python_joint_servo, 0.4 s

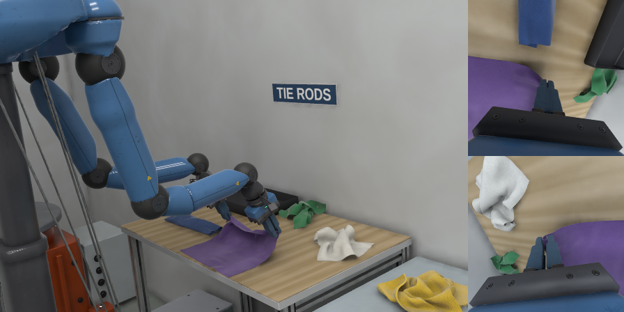R joints -1 7 88 -1 -70 -88, 577 -206 943, 42 0 -91, -91 1 -42, 10. L joints -23 13 80 -10 -70 -66, 578 45 942, 42 0 -91, 91 0 42, 2. Torso joints 845. Base. Camera -456 -1422 1544, 58 78 -22, 79 -61 -9
right.servo_j([-0.026, 0.125, 1.538, -0.014, -1.225, -1.533])
right.gripper.move(0.010)
left.servo_j([-0.400, 0.229, 1.398, -0.176, -1.227, -1.150])
left.gripper.move(0.002)
torso.move(0.845)
base.move(0.000, 0.000, 0.000)

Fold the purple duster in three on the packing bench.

right.servo_j([-0.023, 0.116, 1.535, -0.013, -1.200, -1.536])
right.gripper.move(0.005)
left.servo_j([-0.401, 0.228, 1.391, -0.180, -1.206, -1.145])
left.gripper.move(0.000)
